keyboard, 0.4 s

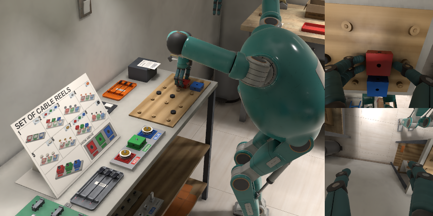R 309 784 2312, 0 100 0, -25 0 -97, 126, tips 0 -75 146, 12 74 147, -12 74 147. L 107 1032 1916, 0 100 0, 44 0 90, 60, tips 0 39 137, 12 -38 139, -12 -38 138. Base. Camera 1058, 0 53 85, 100 0 0

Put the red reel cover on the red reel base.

L> f4 x13 thumb 0 -3 -4 index 0 5 -4 middle 0 5 -3
